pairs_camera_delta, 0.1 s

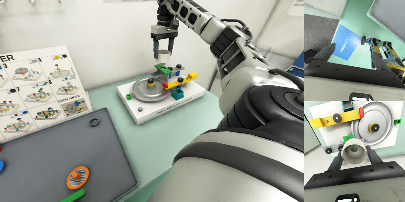R 54 -223 568, 0 75 66, -85 34 -40, 68. L -428 358 -64, 0 74 67, 68 -49 55, 110. Base. Head -47 42. Camera 422, 0 -74 -67

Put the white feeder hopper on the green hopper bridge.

R: position x=+6 y=-9 z=+20 rotation rx=+0.6 ry=+0.1 rz=-0.2 grip=-13 | L: position x=+0 y=+0 z=+0 | base forward=+0 left=+0 turn_left=+0.0
